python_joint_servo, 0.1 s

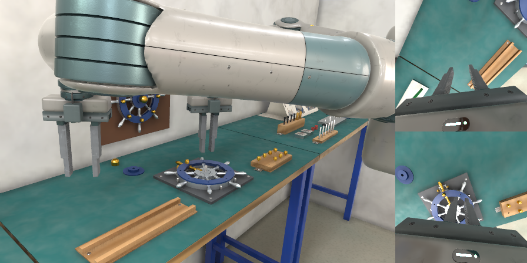R joints 102 0 -107 89 -78 73 -67, 556 115 858, 1 1 -100, -46 -89 -1, 20. L joints 107 68 -110 95 96 -85 -17, 575 514 893, 0 0 -100, -67 -74 0, 48. Torso joints 619. Base. Camera -37 809 1186, 65 -71 -29, -73 -68 4
right.servo_j([1.772, 0.003, -1.875, 1.557, -1.367, 1.268, -1.167])
right.gripper.move(0.020)
left.servo_j([1.871, 1.191, -1.922, 1.660, 1.669, -1.484, -0.292])
left.gripper.move(0.048)
torso.move(0.619)
base.move(0.000, 0.000, 0.000)

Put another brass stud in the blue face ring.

right.servo_j([1.804, 0.146, -1.892, 1.797, -1.403, 1.240, -1.074])
